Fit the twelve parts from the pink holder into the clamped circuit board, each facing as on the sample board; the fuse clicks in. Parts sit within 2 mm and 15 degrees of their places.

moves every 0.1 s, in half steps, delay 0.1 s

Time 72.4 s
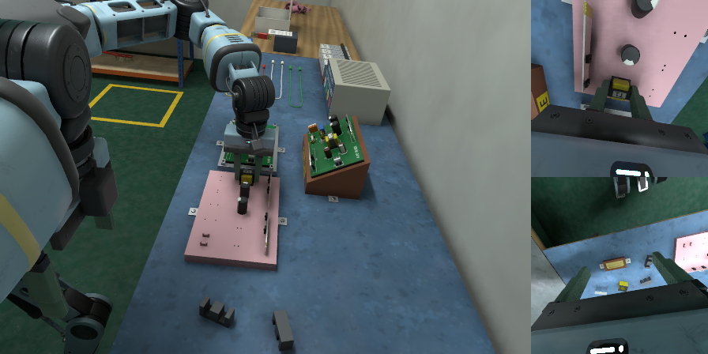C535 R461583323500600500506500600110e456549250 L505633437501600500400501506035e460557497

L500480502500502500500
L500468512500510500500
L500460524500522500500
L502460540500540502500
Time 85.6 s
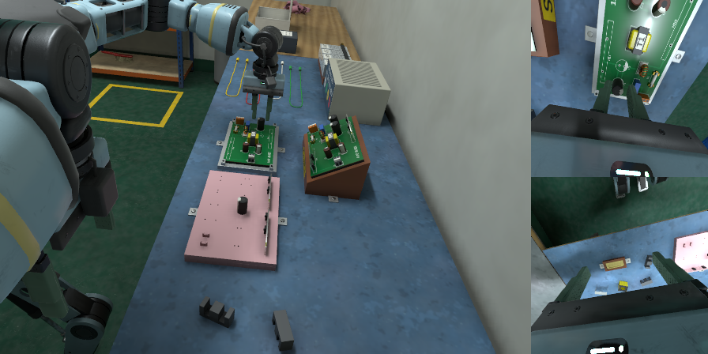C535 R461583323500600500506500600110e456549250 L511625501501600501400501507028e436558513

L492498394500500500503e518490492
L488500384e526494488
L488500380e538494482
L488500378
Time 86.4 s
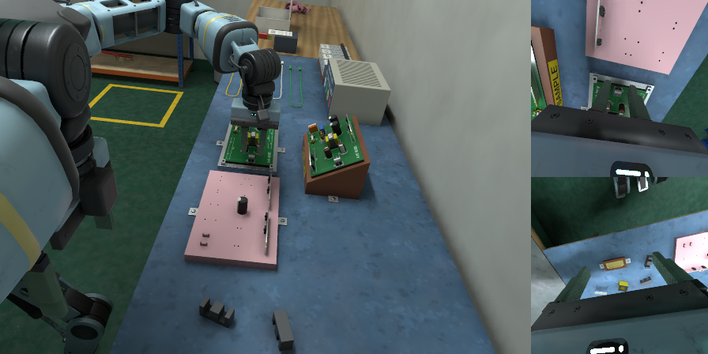C535 R461583323500600500506500600110e456549250 L507624450501600501400501507031e451556504

L488500378e568490440
L488500380e566494434
L490502388e562498430
L492502408e550498436
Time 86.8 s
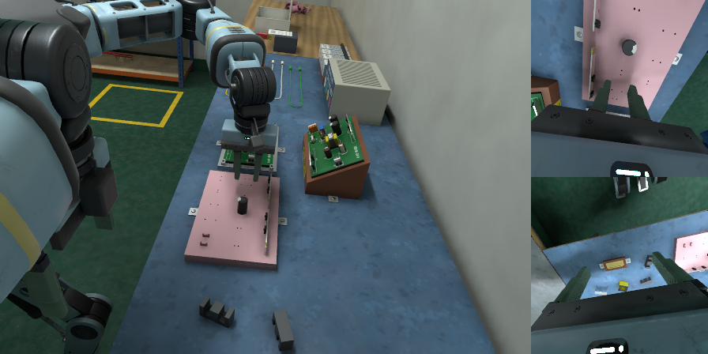C535 R461583323500600500506500600110e456549250 L504624423501600500400501507031e466554491

L494504434
L496504462
L498504484
L500504496
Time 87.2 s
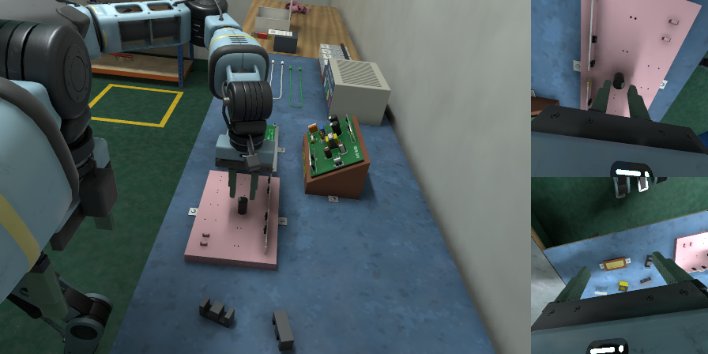C535 R461583323500600500506500600110e456548250 L503625410501600500400501507031e474555480

L502504500
hold
hold
L500500500
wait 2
L500504500
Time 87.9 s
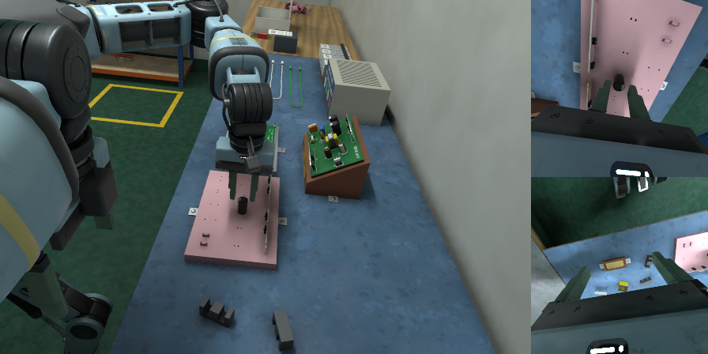C535 R461583323500600500506500600110e456548250 L503626410501600500400501507031e474555480

L500510500500498502500
L500516500
L500522500500500500500
L500524500
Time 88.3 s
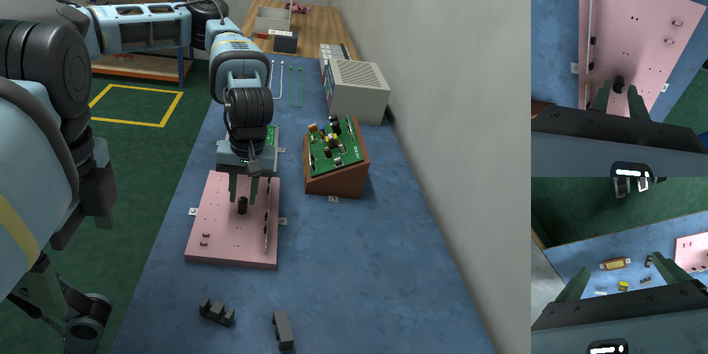C535 R461583323500600500506500600110e456548250 L503629410500600500400500506031e475557479

L500522500
L500514500
L500508500
L500504500
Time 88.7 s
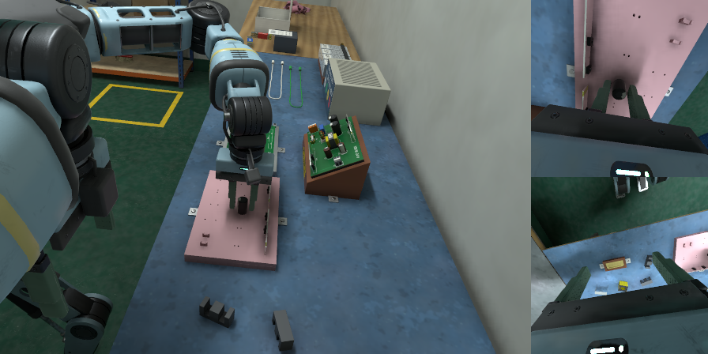C535 R461583323500600500506500600110e456548250 L503632410500600500400500506031e475558479

L500502500500500500486
hold
hold
hold
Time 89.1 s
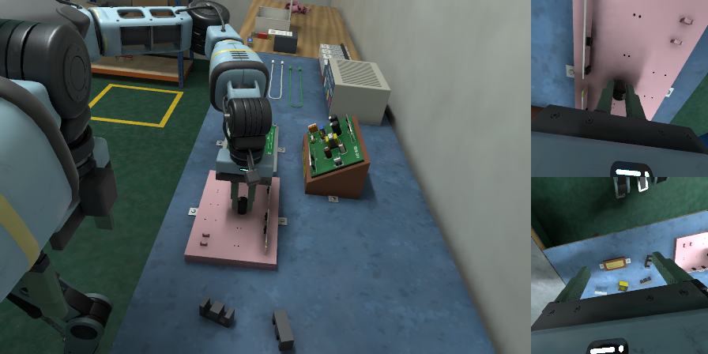C535 R461583323500600500506500600110e456548250 L503633410500600500400500506021e475559479

L500498500
L500490500500500500495
L500480504
L502470520
L504462540
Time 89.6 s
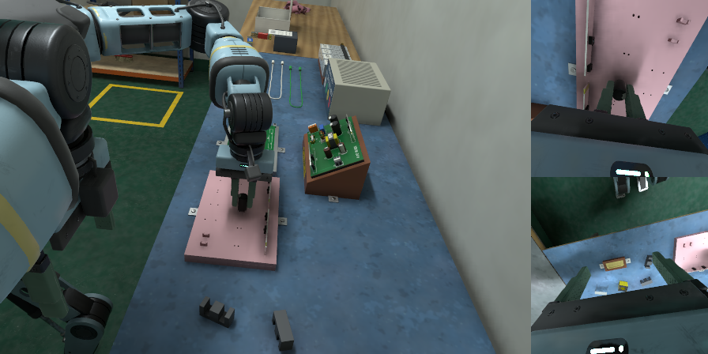C535 R461583323500600500506500600110e456548250 L503630411500600500400500506021e475558480

L506462568
L508466594e448482564
L510480610e440488566
L510492616e436498562
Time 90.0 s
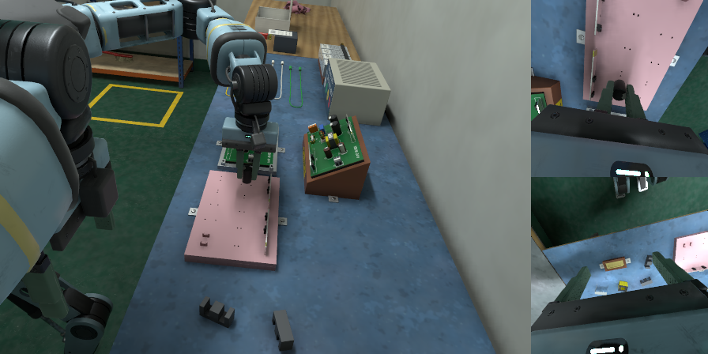C535 R461583323500600500506500600110e456549250 L505622427500600500400500506021e467554490

L512498620
L512500618
L510502618
L510500618
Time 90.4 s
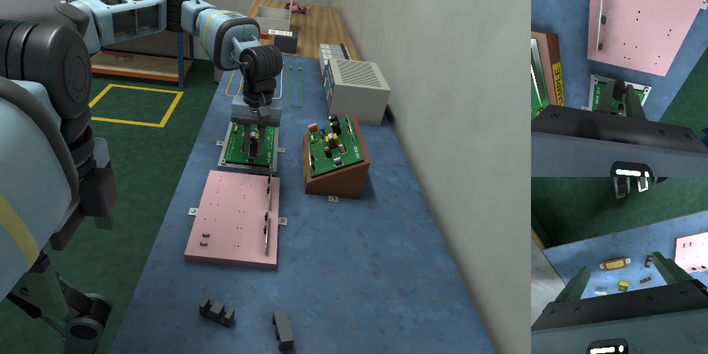C535 R461583323500600500506500600110e455548250 L507621454500600500400500506021e452555503

L512500618
L512500618
L510504610
L510508602
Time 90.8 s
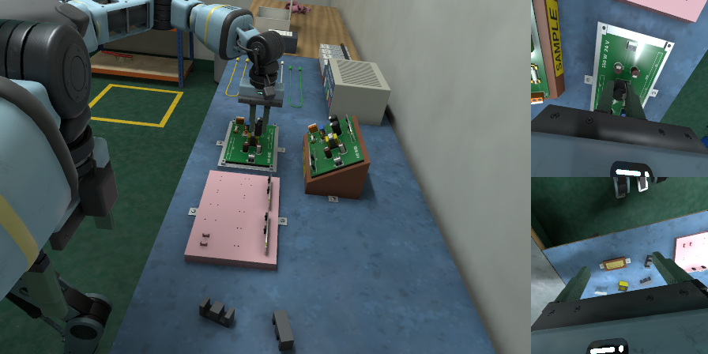C535 R461583323500600500506500600110e455548250 L510622480500600500400500506021e441557510

L508516578
L506524550
L502528526
L502528508e502498500
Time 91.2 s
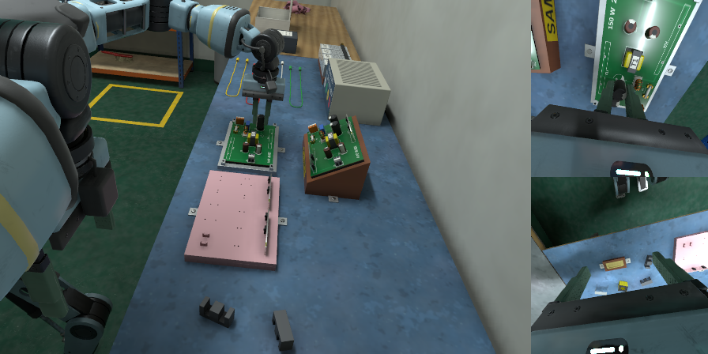C535 R461583323500600500506500600110e455548250 L511626495500600500400500506021e437558512

L500522500
L500514498
L500508498
L500506500
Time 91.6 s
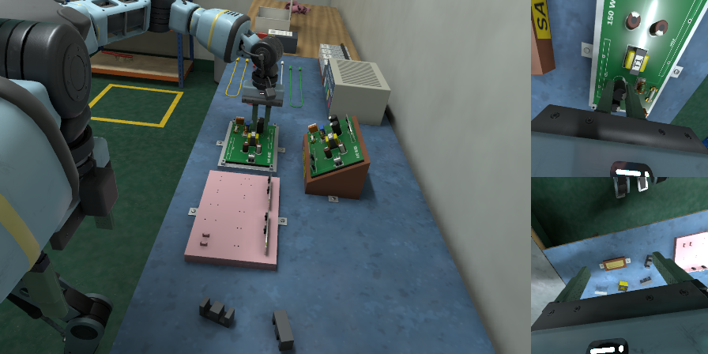C535 R461583323500600500506500600110e456549250 L511630496500600501400500506021e438558512

hold
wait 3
L500502500
L500504498500502500500
L500506498
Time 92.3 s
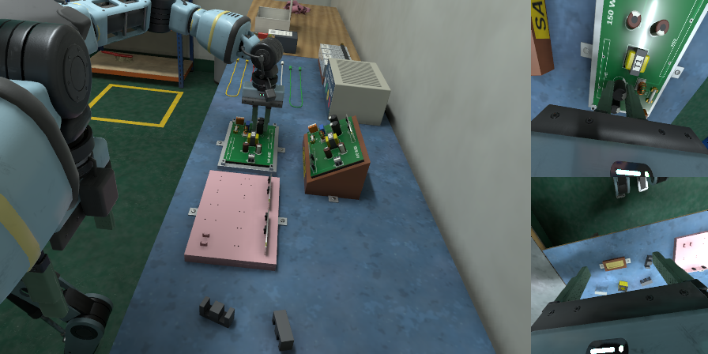C535 R461583323500600500506500600110e456549250 L511631496500600501400500506021e438559512

L500506500
L500506502
L500506500
L500506500
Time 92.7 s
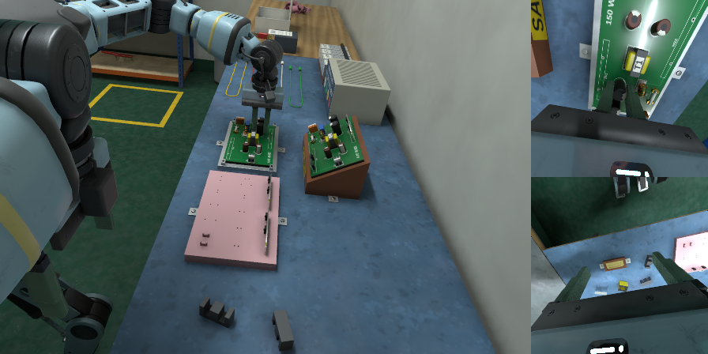C535 R461583323500600500506500600110e456549250 L511632495500600501400500507021e438559512

L500506500
hold
hold
L500502500500500500510
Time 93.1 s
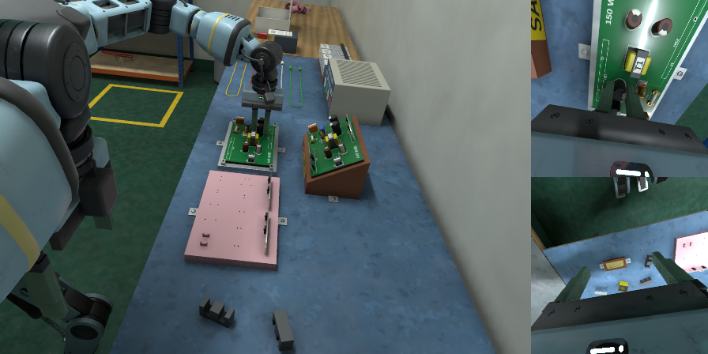C535 R461583323500600500506500600110e456549250 L511633495500600501400500507021e438559512

L500502500500500500507
hold
hold
L500494500
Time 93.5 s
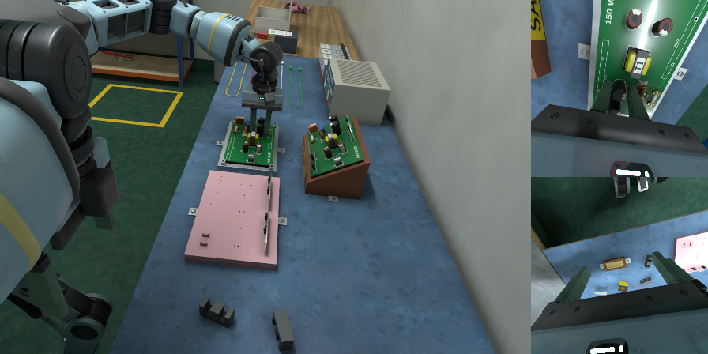C535 R461583323500600500506500600110e456549250 L511633495500600501400500507028e438559512

L500486500
L500476500
L500468498
L500466488
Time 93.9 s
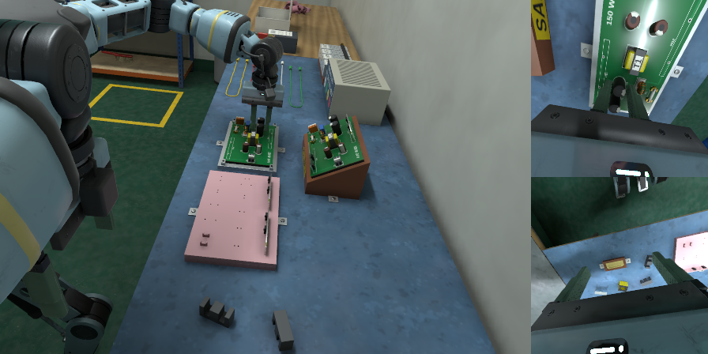C535 R461583323500600500506500600110e456549250 L511629495500600501400500507028e438559512

L502468472
L504480446500500500483
L504490416
L506498396
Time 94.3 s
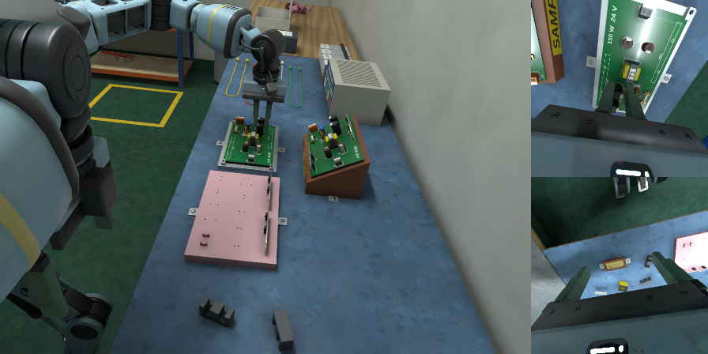C535 R461583323500600500506500600110e456549250 L512624487500600501400500507013e439557511

L506500386e548490474
L506500382e554488468
L506500380e558490462
L506502380e564494454
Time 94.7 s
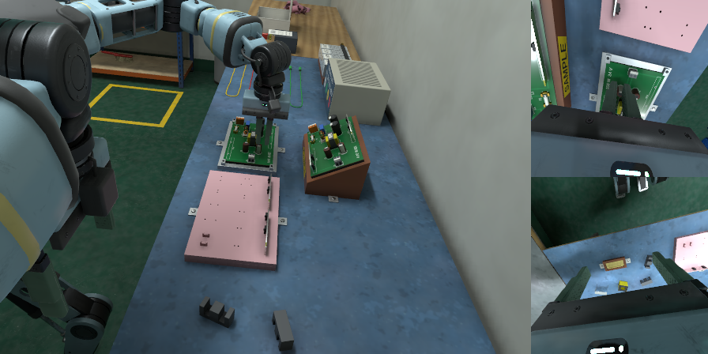C535 R461583323500600500506500600110e456548250 L513623461500600501400500507011e449556506

L506500380
L506500380500498500500
L508498380
L506500380e562498428
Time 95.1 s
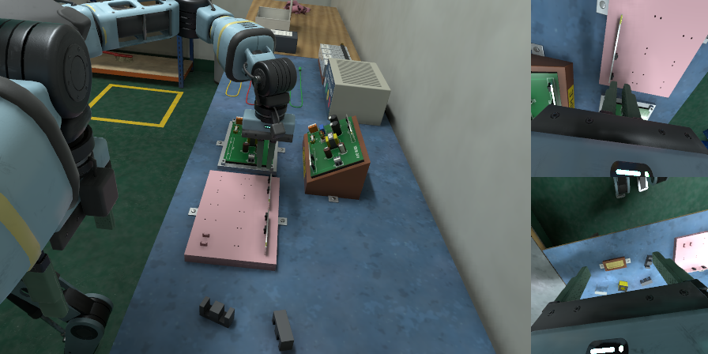C535 R461583323500600500506500600110e456549250 L514623435500600501400500506011e463555494

L506500382e558494422
L506500380e554494416
L506500384
L506502394
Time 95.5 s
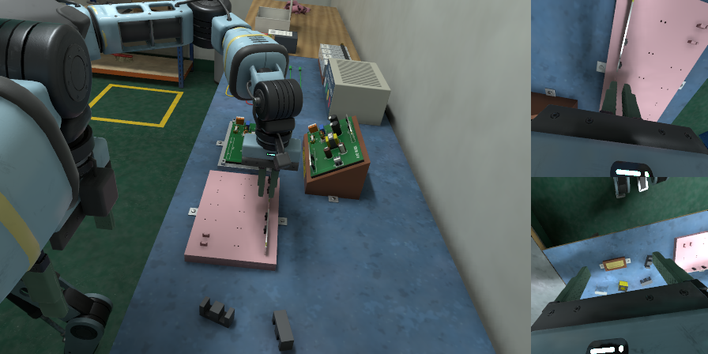C535 R461583323500600500506500600110e456548250 L516623408500600501400500506011e477554476

L504510408
L504514436
L502516462
L502514484
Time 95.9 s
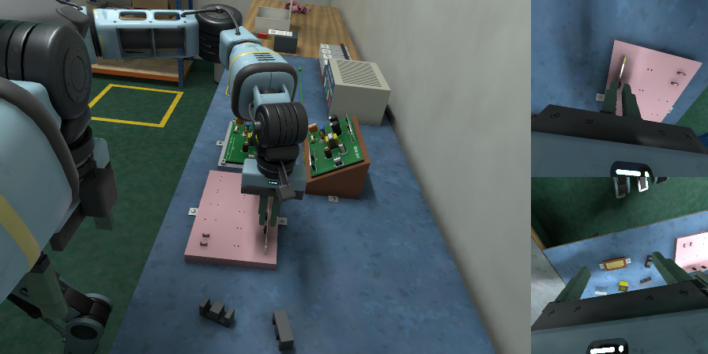C535 R461583323500600500506500600110e456548250 L516626391500600501400500506011e484556460

L500512496
L500508500
L500506502
hold
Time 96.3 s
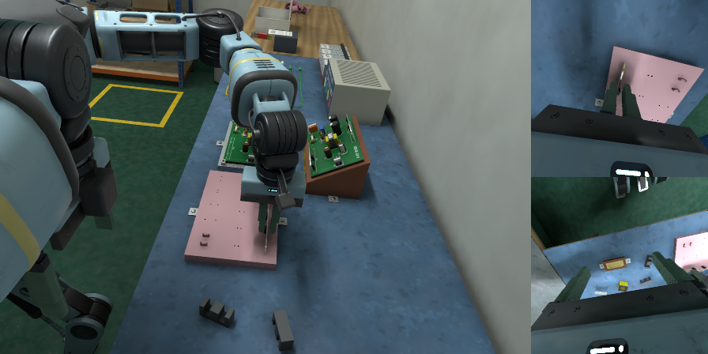C535 R461583323500600500506500600110e456548250 L516628390500600500400500506011e484557458

hold
hold
L500504500
L500512500
L500520500
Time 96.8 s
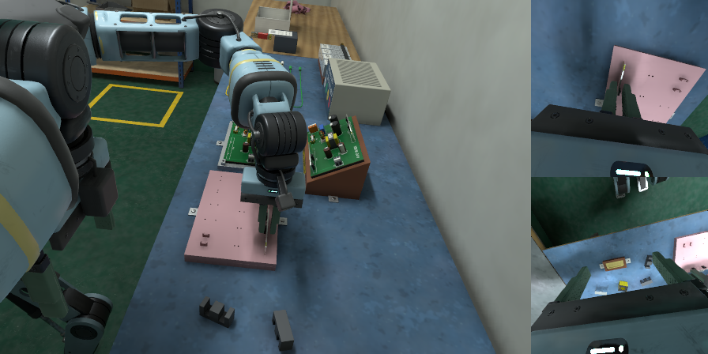C535 R461583323500600500506500600110e456548250 L516629390501600500400500506011e484558458

L500524500
L500520500
L502512500
L502506500
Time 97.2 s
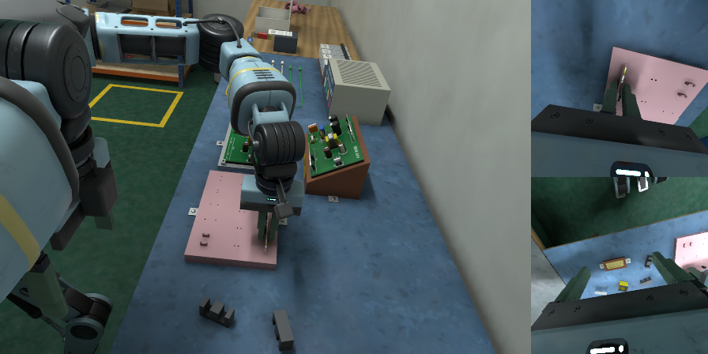C535 R461583323500600500506500600110e456548250 L516633390500600500400500506011e484560457

L500502500500500498489
hold
hold
hold
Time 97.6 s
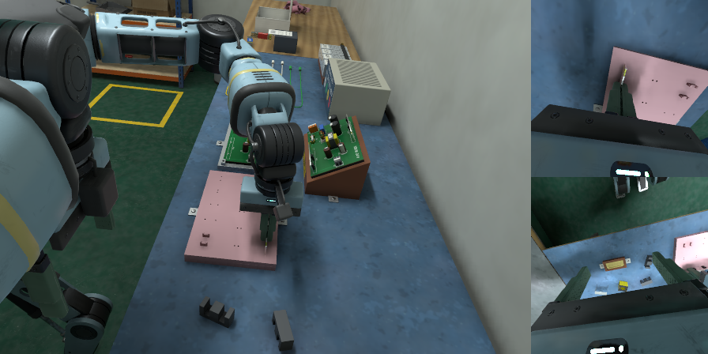C535 R461583323500600500506500600110e456548250 L517634390501600500400501506001e484561457

L500498500
L500492500
L498482502500496500500
L496472512500488500500
L494466522500478500500
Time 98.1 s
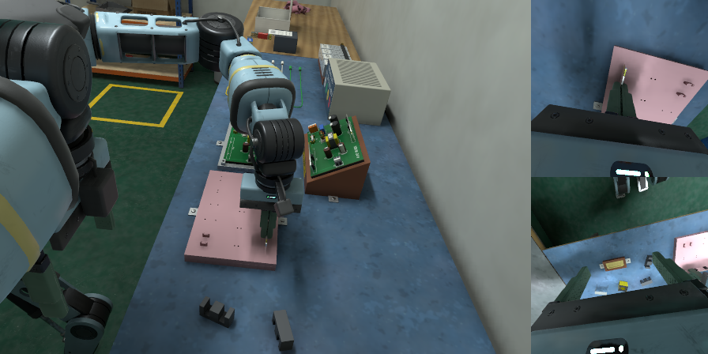C535 R461583323500600500506500600110e456548250 L516631390501600500400501504001e484560458

L488468538500462502500e488474536
L484474554500446502500
L482486564500438500500
L482496566500434500500
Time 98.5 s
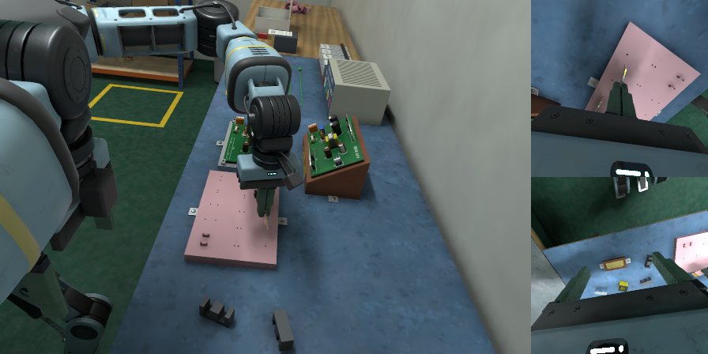C535 R461583323500600500506500600110e456549250 L514625400501600500404501471001e482555466

L482500566500432500500
L482500566500432500500
L480500566500432502500
L480500566500432502500e462494554
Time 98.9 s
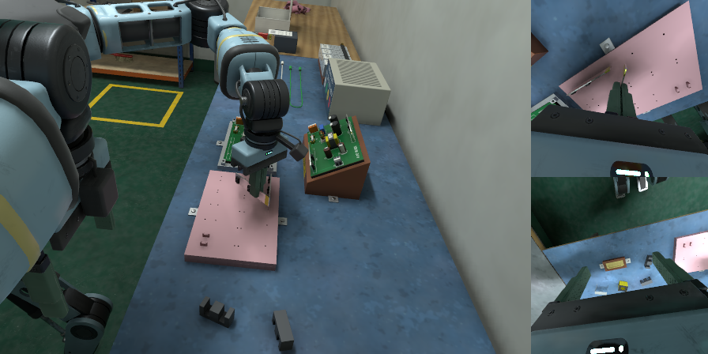C535 R461583323500600500506500600110e456549250 L509625416500600500436500423001e473555482

L480500566500430500500e460496552
L480500566500432500500e456496552
L480502568500432500500
L482500566500432500500
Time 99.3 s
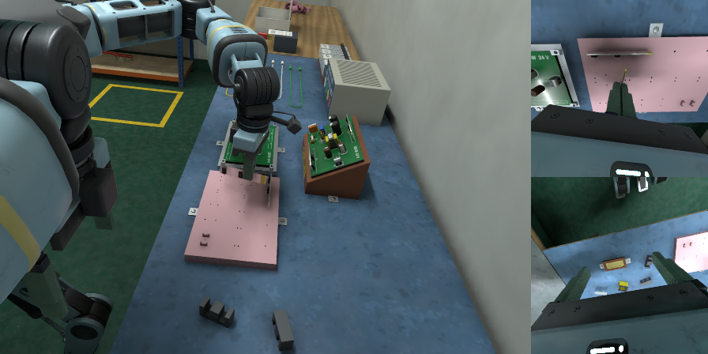C535 R461583323500600500506500600110e456549250 L505624429501600500477500403001e466554491

L480502566500432502500
L482500566500432502500
L482500568500432500500
L482500566502432500500
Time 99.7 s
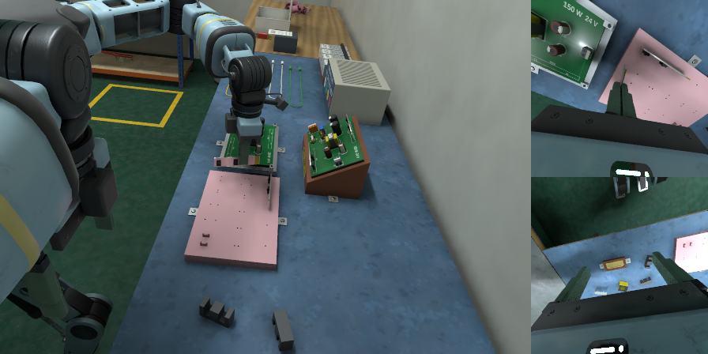C535 R461583323500600500506500600110e456548250 L501625444500600499529499404001e455555502

L480500566500432500500
L482500566500432500500e444502532
L482500566500432502500e444500530
L482502566500432502500e448506524
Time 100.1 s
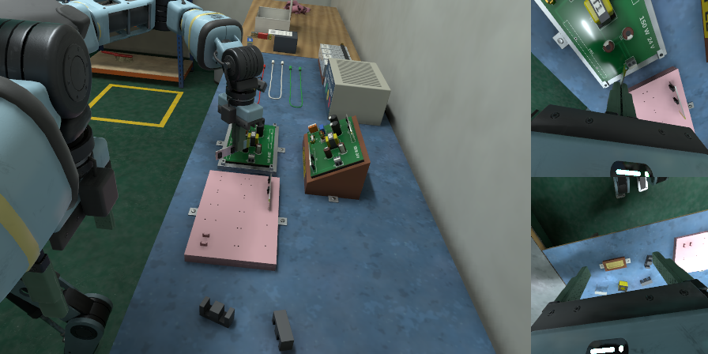C535 R461583323500600500506500600110e455548250 L497625459501600500573499431001e442557510

L480504566500432500500e446510522
L482504564502436500500e448506520
L484510556502444500500
L488518546500454500500
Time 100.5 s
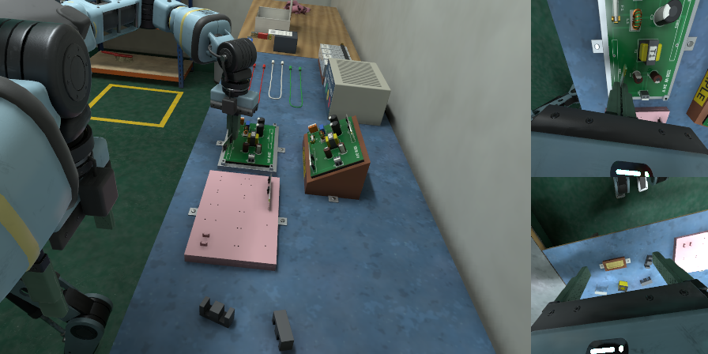C535 R461583323500600500506500600110e456548250 L492626474500600500598500479001e428558515

L492522528500470500500
L496522514500486500500
L498520504
L500514500
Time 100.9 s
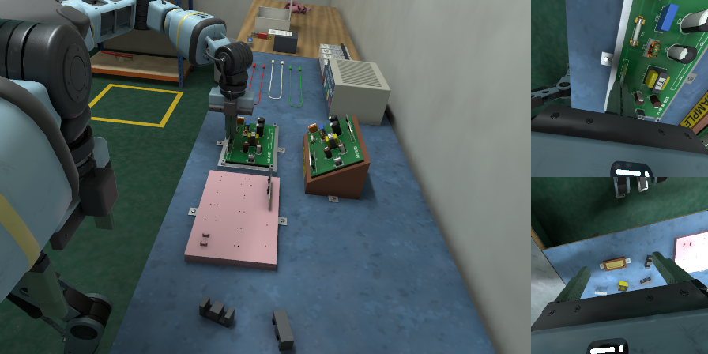C535 R461583323500600500506500600110e456548250 L491630478500600500600500494001e426559516

L502508500500500500500
L500504500
L500502500
hold
